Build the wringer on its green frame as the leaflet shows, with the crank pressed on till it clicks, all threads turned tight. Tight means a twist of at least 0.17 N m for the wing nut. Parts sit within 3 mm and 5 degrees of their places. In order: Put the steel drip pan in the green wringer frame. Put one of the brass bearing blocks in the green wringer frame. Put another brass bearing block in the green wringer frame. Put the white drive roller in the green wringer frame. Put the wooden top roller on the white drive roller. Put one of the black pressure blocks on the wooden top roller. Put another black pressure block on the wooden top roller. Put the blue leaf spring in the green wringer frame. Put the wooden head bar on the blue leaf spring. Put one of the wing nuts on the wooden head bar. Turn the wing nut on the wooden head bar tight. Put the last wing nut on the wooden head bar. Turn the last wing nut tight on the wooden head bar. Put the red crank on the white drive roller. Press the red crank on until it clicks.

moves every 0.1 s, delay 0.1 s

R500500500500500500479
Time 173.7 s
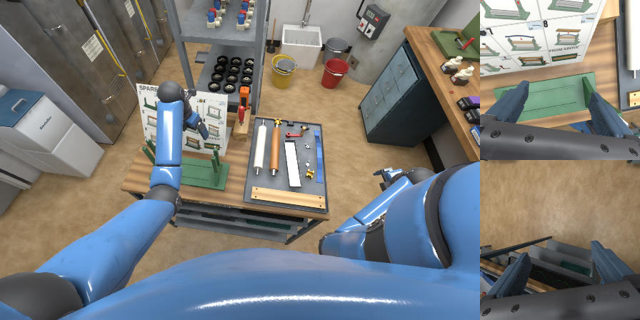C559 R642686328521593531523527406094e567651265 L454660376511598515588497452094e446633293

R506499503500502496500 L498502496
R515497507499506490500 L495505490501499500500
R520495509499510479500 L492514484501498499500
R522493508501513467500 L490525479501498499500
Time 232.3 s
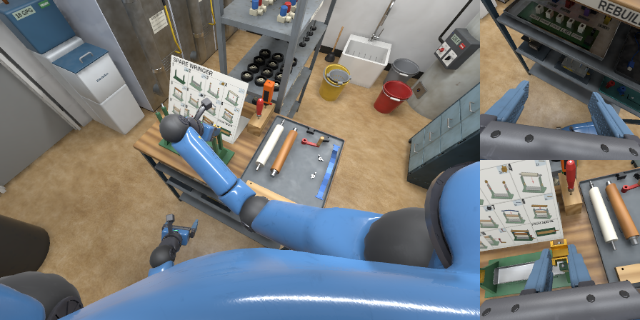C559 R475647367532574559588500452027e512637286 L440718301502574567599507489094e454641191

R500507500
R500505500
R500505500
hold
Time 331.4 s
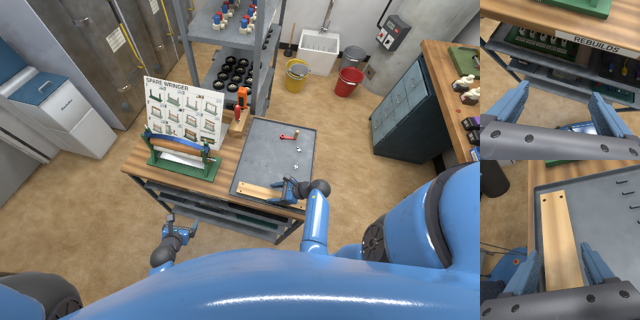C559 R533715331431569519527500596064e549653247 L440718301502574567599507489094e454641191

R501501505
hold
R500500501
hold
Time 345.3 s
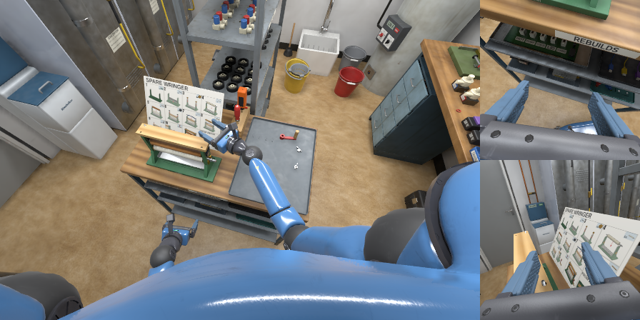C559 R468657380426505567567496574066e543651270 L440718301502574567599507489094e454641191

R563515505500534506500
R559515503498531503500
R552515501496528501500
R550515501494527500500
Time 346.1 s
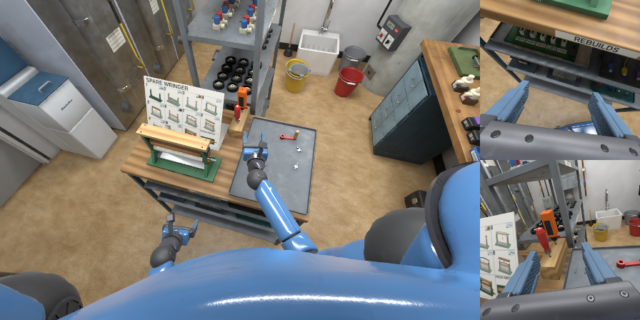C559 R520672381509523597599506490066e551653253 L440718301502574567599507489094e454641191

R557529492467524505500
R554531489463520508500
R550530488461513511500
R547529487461508514500
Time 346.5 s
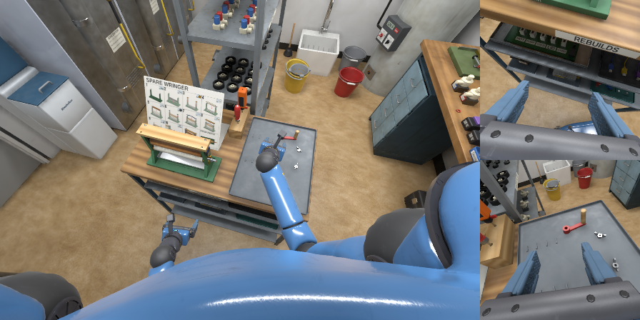C559 R541683378529563572592502461066e549653258 L440718301502574567599507489094e454641191

R545530487462504516500
R544531487463501518500
R540532487468501517500
R533533489474502513500
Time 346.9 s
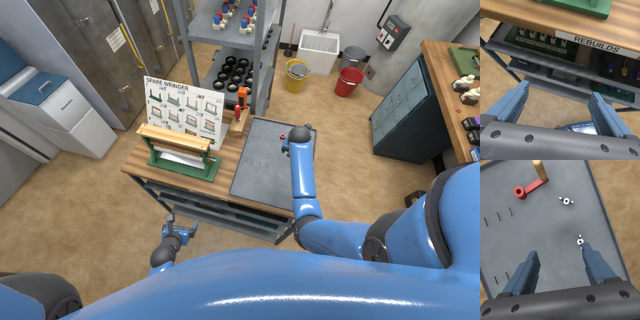C559 R561696372510596524590502456066e551650276 L440718301502574567599507489094e454641191

R523531492482503508500
R512525495490502504500
R504516497496501501500
hold
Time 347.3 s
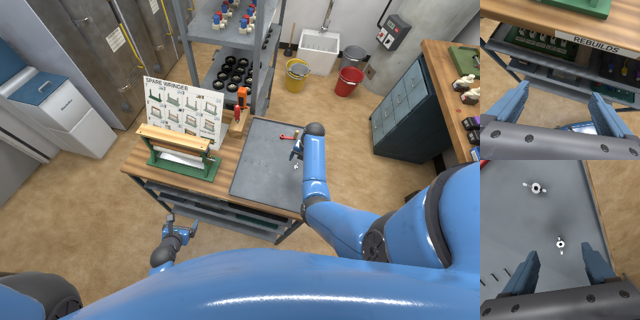C559 R570710369499600500588501453066e557645290 L440718301502574567599507489094e454641191

R500500500500500499500
hold
R500500501500500500464
R500505501500502500500
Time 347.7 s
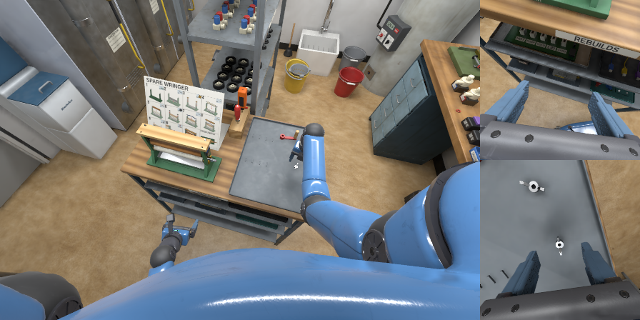C559 R570710369500600500588500453066e557645291 L440718301502574567599507489094e454641191

R499513500500504500500
R499518499
R499520500500501499500
R500517500
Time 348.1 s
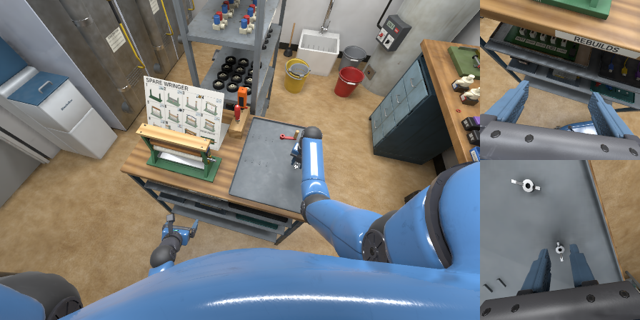C559 R569717369500600499586499449030e557644292 L440718301502574567599507489094e454641191

R500513500501501500500
R500507500
R500503499500500500500
R500500499
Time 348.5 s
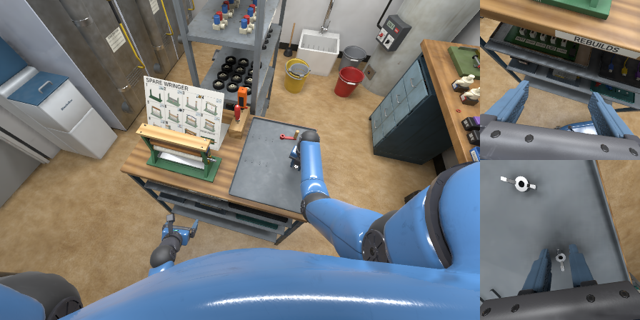C559 R569721369500600500586500449030e557644292 L440718301502574567599507489094e454641191

hold
R500499500500500500470
R500500500
hold
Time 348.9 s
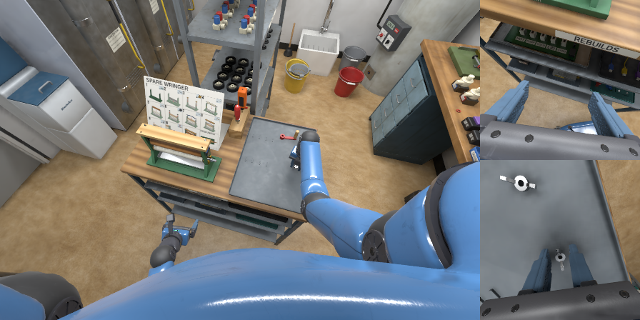C559 R570721369501600500586500449025e557644292 L440718301502574567599507489094e454641191

hold
hold
hold
hold
R500492500
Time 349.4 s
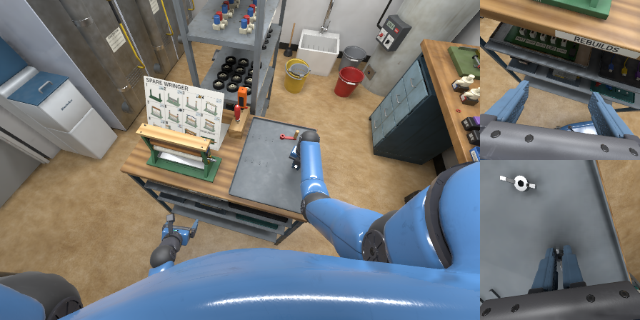C559 R570721369501600500586500449014e557644292 L440718301502574567599507489094e454641191

R500482500
R499471500
R497462500
R486461503498500500500
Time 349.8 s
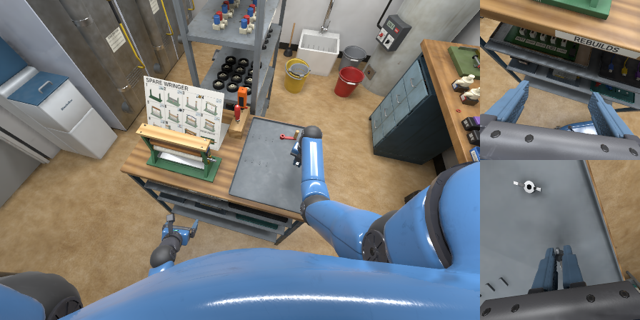C559 R569711369501600500586500449014e557645291 L440718301502574567599507489094e454641191

R471466507497500500500
R461473510496500500500
R456478511494499500500
R455481511493498500500
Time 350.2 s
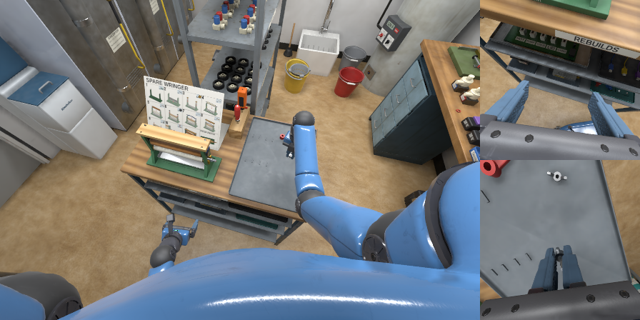C559 R556697372501600496586497449014e553643294 L440718301502574567599507489094e454641191

R455482511493497500500
R455482511494497500500
R455482510495496499500
R455482510496496499500
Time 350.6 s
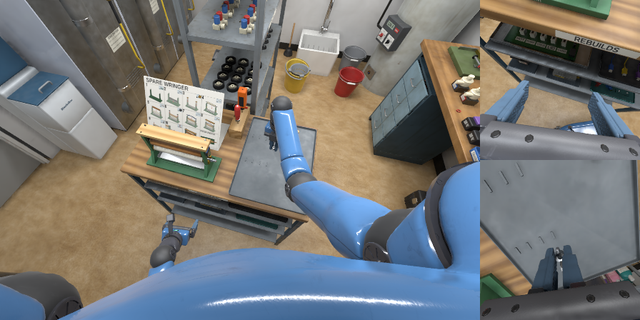C559 R536689377502599486588491454014e545636305 L440718301502574567599507489094e454641191

R455482511497496499500
R455481510499496499500
R454481509501496500500
R454480506503496501500
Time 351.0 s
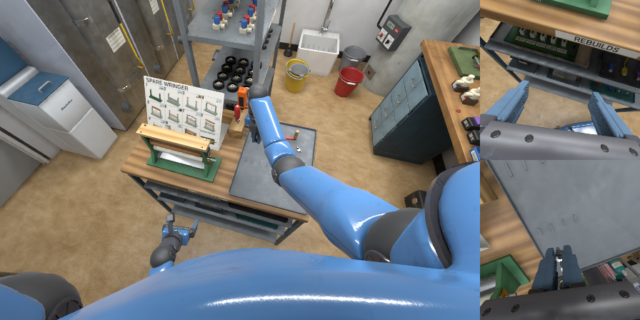C559 R515681381506598483591488460014e535628314 L440718301502574567599507489094e454641191

R455479501504496501500
R455478497505496502500
R455478494506496502500
R456478491506495502500
